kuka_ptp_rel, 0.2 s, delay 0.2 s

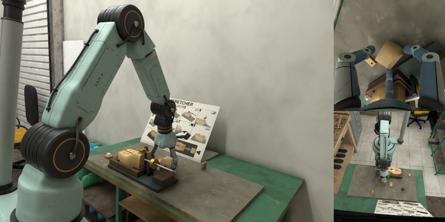R joints -5 19 119 6 19 166, 466 52 58, 25 6 -96, -94 -23 -26, 73, tips 0 -44 147, 39 22 147, -38 22 147. Torso joints 283. Base. Camera -269 -555 465, 75 64 -20, 66 -75 5

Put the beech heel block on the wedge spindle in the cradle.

GRIP(57.5)
SET_thumb({thumb_x 0.0, thumb_y 4.1, thumb_z 0.1})
SET_index({index_x -3.2, index_y -2.2, index_z 0.1})
SET_middle({middle_x 3.2, middle_y -1.2, middle_z 0.1})
